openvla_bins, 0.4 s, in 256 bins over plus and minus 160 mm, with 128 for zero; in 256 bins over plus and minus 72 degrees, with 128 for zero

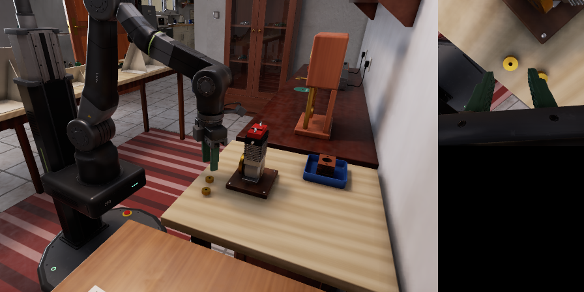R -26 45 759, -3 89 45, 45 41 -79, 42. Base. Camera 448, 2 -89 -45

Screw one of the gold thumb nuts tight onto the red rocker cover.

127 144 137 127 128 128 84 128 128 128
